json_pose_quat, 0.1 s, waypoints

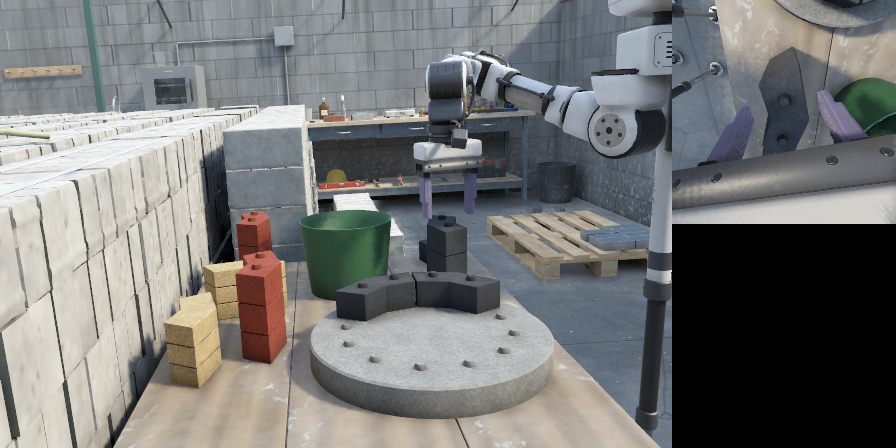R 567 142 166, 0 0 -100, 89 45 0, 72. Base. Camera 558 1240 389, 19 -96 -22, -98 -18 -5
{"arm": {"position": [0.567, 0.142, 0.166], "rotation": [0.000, -0.524, -0.852, 0.001], "gripper": 0.072}, "base": [0.000, 0.000, 0.000]}

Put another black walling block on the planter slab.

{"arm": {"position": [0.567, 0.142, 0.126], "rotation": [0.001, -0.521, -0.853, -0.001]}}
